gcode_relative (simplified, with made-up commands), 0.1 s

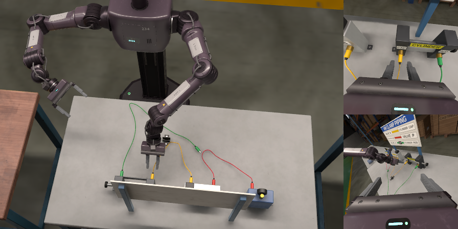R 507 -248 324, 45 81 -39, 73 -58 -36, 110. L 692 114 107, 64 0 -77, 0 -100 0, 34. Base. Camera 1311 287 1954, -44 -5 -90, -10 99 -1

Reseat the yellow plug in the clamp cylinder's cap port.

T2 G91 G1 X5.2 Y0.7 Z-6.9
